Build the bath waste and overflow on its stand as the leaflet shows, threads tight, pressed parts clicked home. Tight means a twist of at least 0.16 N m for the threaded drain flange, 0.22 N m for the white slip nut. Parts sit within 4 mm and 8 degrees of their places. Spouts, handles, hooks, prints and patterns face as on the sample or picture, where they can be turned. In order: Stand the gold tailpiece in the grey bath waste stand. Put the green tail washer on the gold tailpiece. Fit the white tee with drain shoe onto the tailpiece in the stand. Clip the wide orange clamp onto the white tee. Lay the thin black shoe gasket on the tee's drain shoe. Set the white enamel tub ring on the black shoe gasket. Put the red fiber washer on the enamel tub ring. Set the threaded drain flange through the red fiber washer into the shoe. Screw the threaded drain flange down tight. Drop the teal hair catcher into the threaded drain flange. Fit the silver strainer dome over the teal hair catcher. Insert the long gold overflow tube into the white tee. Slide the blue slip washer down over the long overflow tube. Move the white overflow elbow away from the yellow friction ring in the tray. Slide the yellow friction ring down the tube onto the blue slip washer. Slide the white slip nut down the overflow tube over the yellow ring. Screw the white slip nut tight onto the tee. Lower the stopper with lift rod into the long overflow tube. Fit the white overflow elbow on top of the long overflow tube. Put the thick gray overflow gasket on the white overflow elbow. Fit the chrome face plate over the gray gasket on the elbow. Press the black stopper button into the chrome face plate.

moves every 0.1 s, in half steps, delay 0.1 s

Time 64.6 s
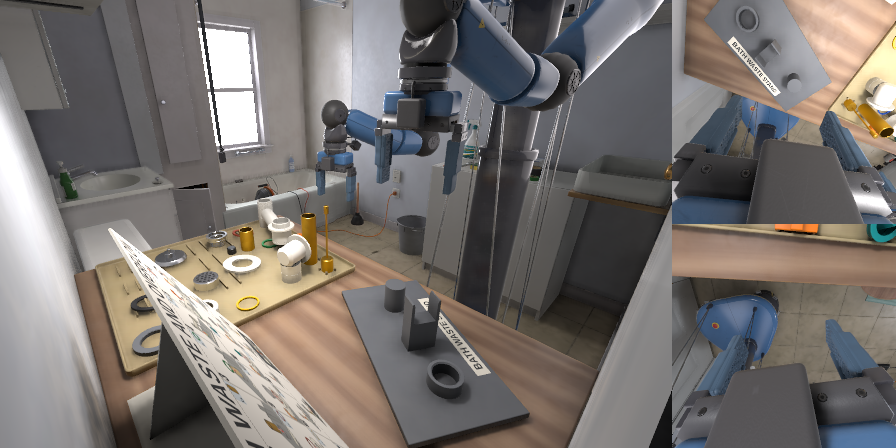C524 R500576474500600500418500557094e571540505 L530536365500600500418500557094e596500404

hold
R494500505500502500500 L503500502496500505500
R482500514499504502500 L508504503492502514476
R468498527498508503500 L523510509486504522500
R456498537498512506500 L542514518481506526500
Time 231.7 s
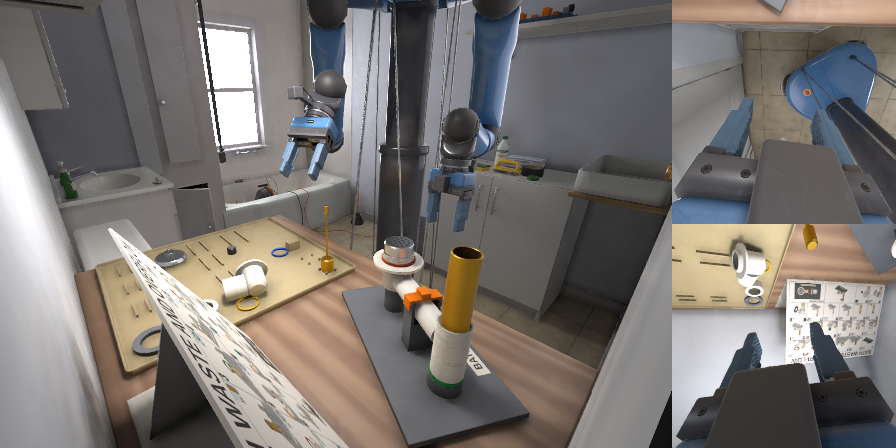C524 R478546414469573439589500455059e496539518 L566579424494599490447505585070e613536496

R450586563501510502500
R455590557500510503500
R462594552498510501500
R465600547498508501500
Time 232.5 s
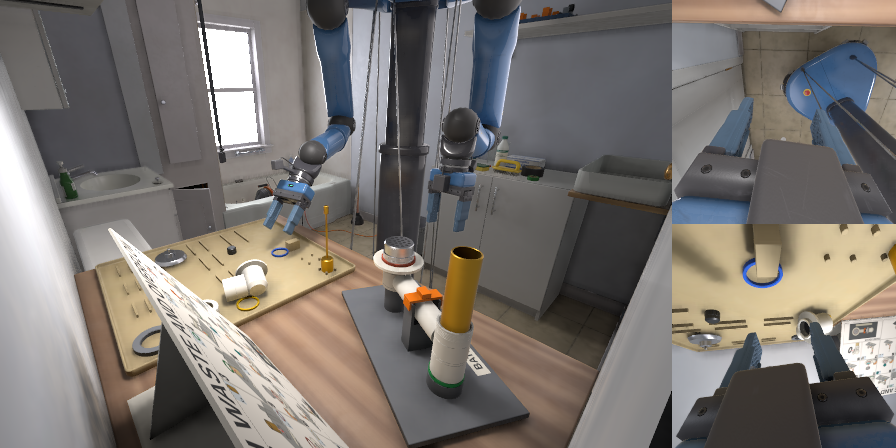C524 R462587436461572443583500444059e507531545 L566579424494599490447505585070e613536496

R493534508
hold
hold
hold
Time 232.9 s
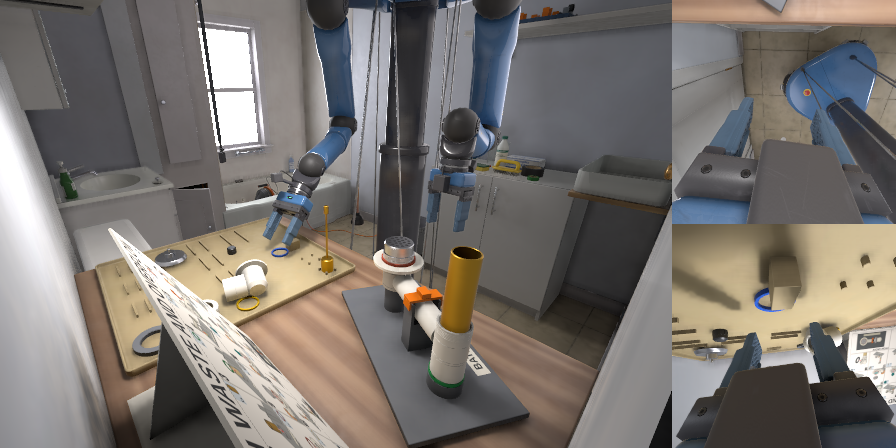C524 R460594437460572443582500443059e508531544 L566579424494599490447505585070e613536496

hold
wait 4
R501512504
R500526507
R499530506
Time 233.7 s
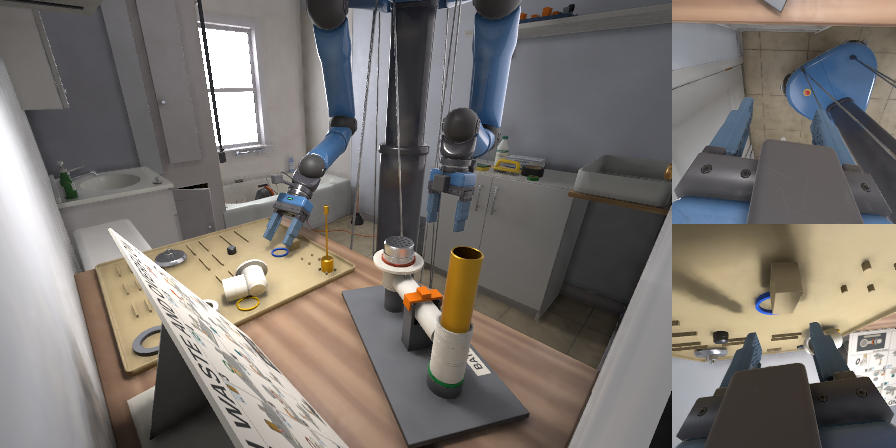C524 R460596438460572443582500443059e508531544 L566579424494599490447505585070e613536496

R500528503
R500522503
R501516502500502500460
R500508500500502500460
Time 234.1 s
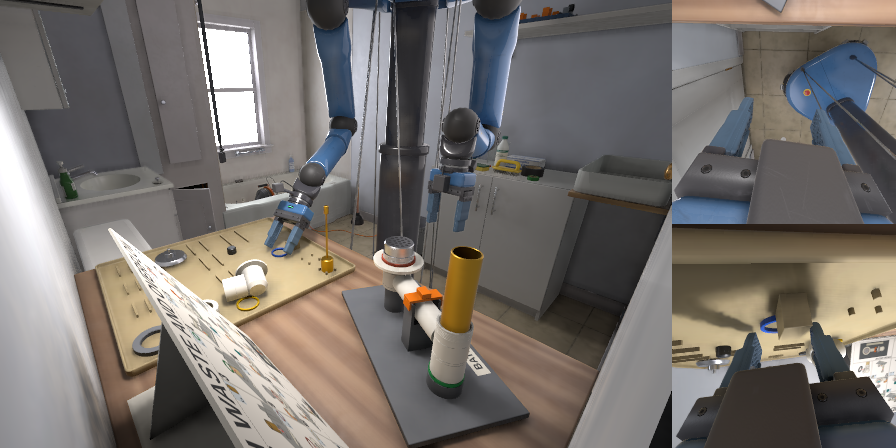C524 R460601438460572443582500443059e508532543 L566579424494599490447505585070e613536496

R500502500500500500460
R500500500
R500500500500500500460
R500500500500500500490
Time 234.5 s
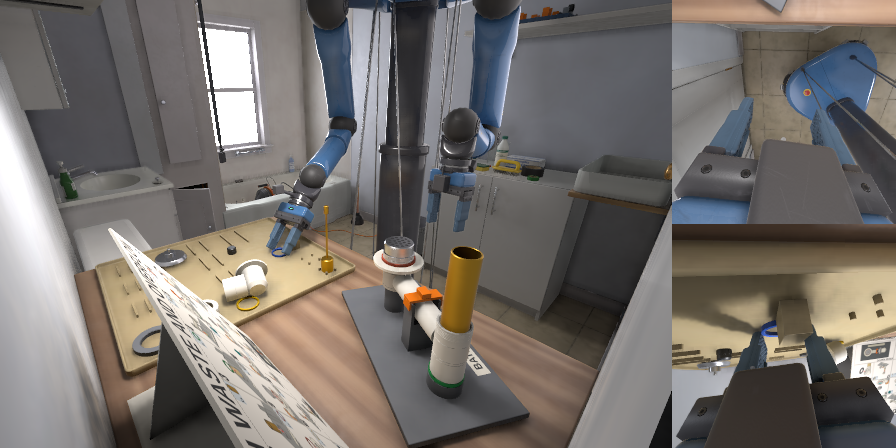C524 R460602438460572443582500442046e508532543 L566579424494599490447505585070e613536496

R500498500500500500490
R496488498500500500490
R494474495
R495460494
R498446494
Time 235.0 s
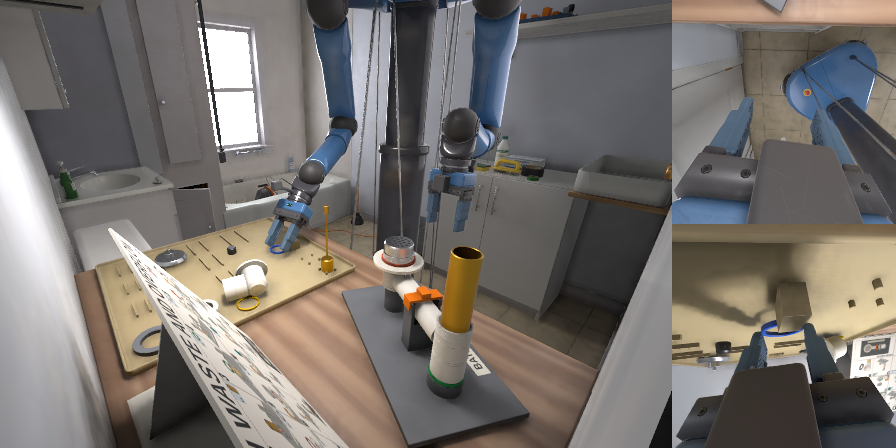C524 R460598437460572443582500442046e508532543 L566579424494599490447505585070e613536496

R508430484500498500500
R521416471500494500500
R534412456502492499500
R544414442502492499500
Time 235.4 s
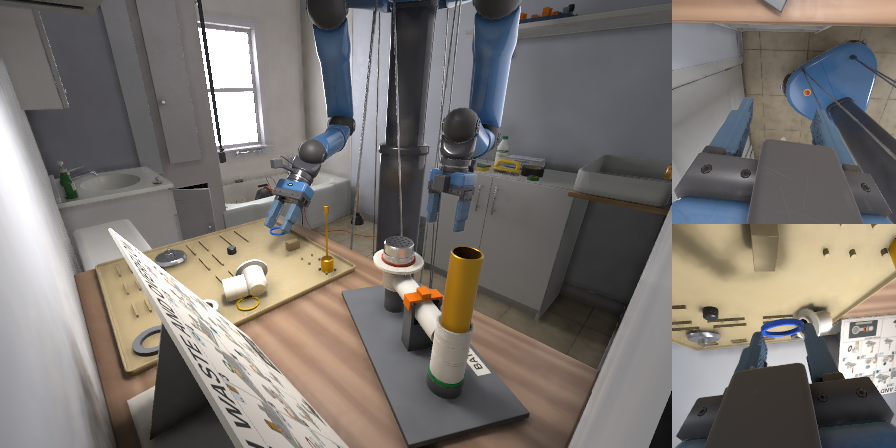C524 R463582433462572442583500445046e506532544 L566579424494599490447505585070e613536496

R551422431500492500500
R557430426502490499500
R561434421502488499500
R564440419502488499500
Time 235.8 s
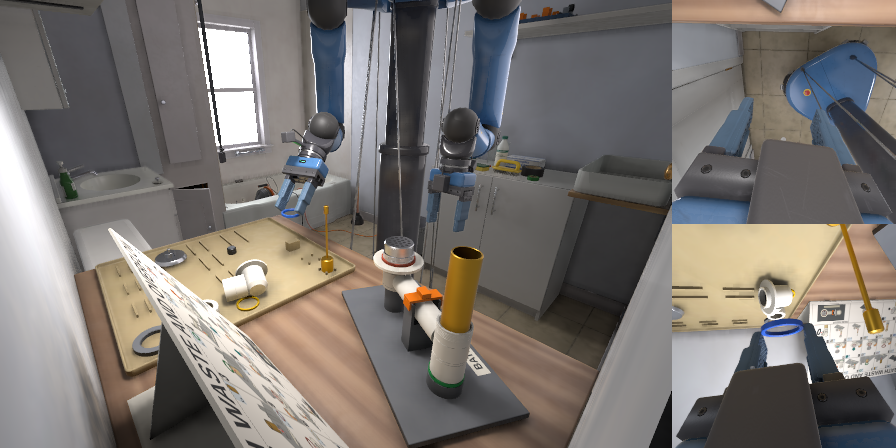C524 R475565417466573440587500451046e497536533 L566579424494599490447505585070e613536496

R565448418500486500500
R566452415500484500500
R567456414502484499500
R569458412500484497500
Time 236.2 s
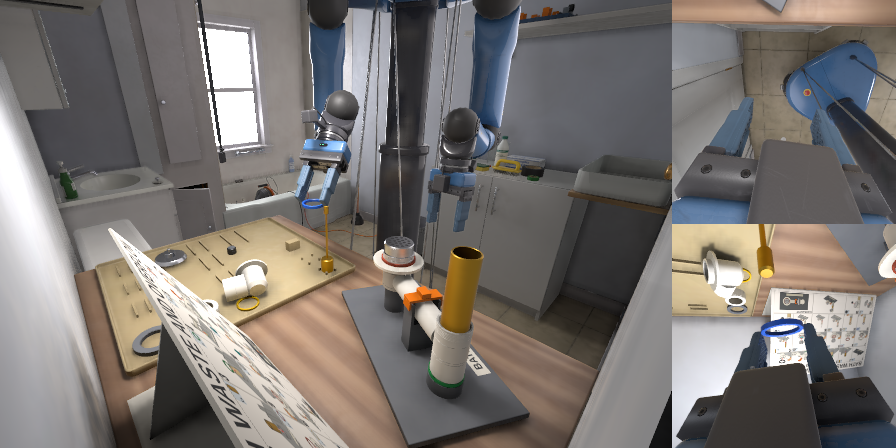C524 R489553399473573438592501460046e495540512 L566579424494599490447505585070e613536496

R569462412499484498500
R569464412498484501500
R572468413498484501500
R573472411499486498500
